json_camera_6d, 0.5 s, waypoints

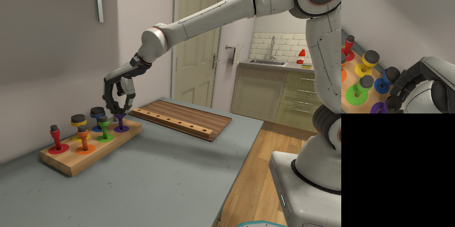R -192 -18 722, -8 91 41, -93 -22 31, 23, tips 21 45 176, 35 90 178, 9 89 177, -15 61 80, -31 59 72. Base. Camera 1248, 3 -92 -39
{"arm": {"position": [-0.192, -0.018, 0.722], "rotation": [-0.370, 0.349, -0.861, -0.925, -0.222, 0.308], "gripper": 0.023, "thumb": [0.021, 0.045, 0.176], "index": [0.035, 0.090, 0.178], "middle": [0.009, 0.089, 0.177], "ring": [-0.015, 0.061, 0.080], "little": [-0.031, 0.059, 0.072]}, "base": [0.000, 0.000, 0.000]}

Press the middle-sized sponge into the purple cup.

{"arm": {"position": [-0.190, -0.024, 0.718], "rotation": [-0.371, 0.349, -0.861, -0.926, -0.201, 0.318], "gripper": 0.008, "thumb": [0.024, 0.074, 0.166], "index": [0.032, 0.075, 0.174], "middle": [0.008, 0.074, 0.172], "ring": [-0.015, 0.061, 0.079], "little": [-0.031, 0.059, 0.072]}, "base": [0.000, 0.000, 0.000]}
